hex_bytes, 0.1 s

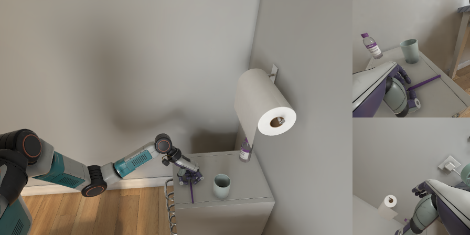R 93 465 118, 2 -6 100, 100 4 -2, 93, tips 15 -10 122, 21 103 119, 4 105 123, -13 105 119, -28 102 98. L 24 840 564, 2 91 -41, -100 0 -4, 5, tips 17 -30 104, 18 -65 105, 6 -36 87, -9 -32 78, -18 -33 70. Camera 1461, -3 63 77, 100 5 0

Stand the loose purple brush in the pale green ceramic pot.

8008008008008008000008008008008008008008008008008008008008008008007FC7FF80A800800800F13800800800800800800800800800800800800800800800
